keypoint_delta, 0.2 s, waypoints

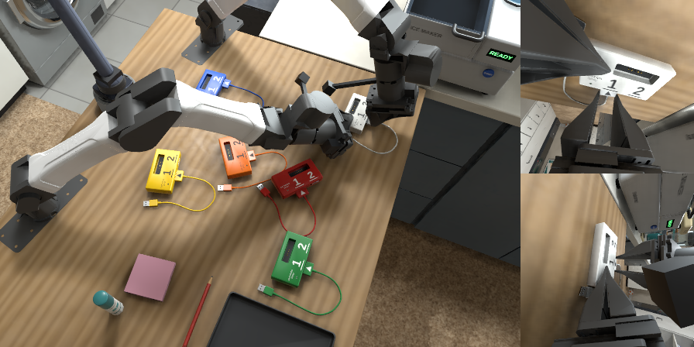R 221 773 573, 85 44 30, 43 -90 9, 0. L 281 777 570, 32 94 -13, 34 1 94, 25. Camera 1680, 1 88 48, 100 -2 0

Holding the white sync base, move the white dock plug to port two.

R500500500500500500500500500 L507497497509495489511494498
